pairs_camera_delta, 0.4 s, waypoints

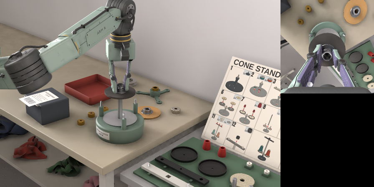R -64 -27 1492, -2 91 42, 98 -7 20, 25. Base. Camera 1571, 2 -91 -42

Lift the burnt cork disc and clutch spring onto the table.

position x=+2 y=-48 z=+23 rotation rx=+0.0 ry=+0.0 rz=+0.0 grip=-8 | base forward=+0 left=+0 turn_left=+0.0
